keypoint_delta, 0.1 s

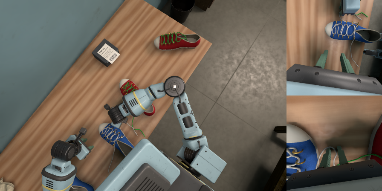R -114 1159 79, 2 100 -2, 44 1 90, 22. L -266 1010 -57, 20 98 7, 72 -10 -69, 40. Base. Camera 1175, 1 98 19, 100 -1 0

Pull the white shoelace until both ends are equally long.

R499482500500501500500501500 B500500500
